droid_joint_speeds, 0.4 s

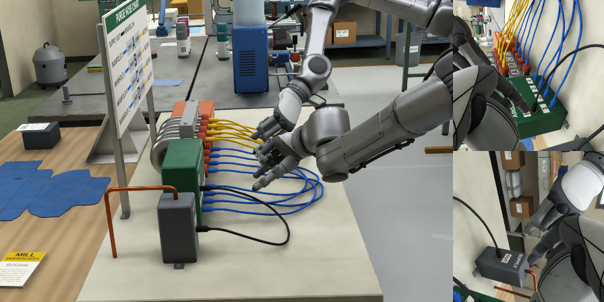R joints 108 43 -123 108 -8 -26 64, 680 32 225, 78 -2 -62, -1 100 -4, 41, tips 12 12 134, 16 91 136, 7 47 80, -11 44 72. L joints 91 70 -115 109 -21 -9 55, 681 175 190, 75 4 -66, -1 100 4, 42, tips 12 -11 134, 16 -91 135, 7 -47 80, -11 -44 71. Torso joints 765. Base. Camera 679 1325 724, 6 -93 -37, -100 -4 -5

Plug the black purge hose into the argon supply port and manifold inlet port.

[0.14, 0.05, -0.05, 0.22, 0.06, -0.11, 0.01, 0.60, 0.000, 0.000, 0.000, 0.000, 0.000, 0.000, 0.000, 0.000, 0.000, 0.000, 0.000, 0.000, 0.17, 0.10, -0.15, 0.22, 0.02, -0.09, 0.01, 0.59, 0.000, 0.000, 0.000, 0.000, 0.000, 0.000, 0.000, 0.000, 0.000, 0.000, 0.000, 0.000, -0.001, 0.000, 0.000, 0.000]
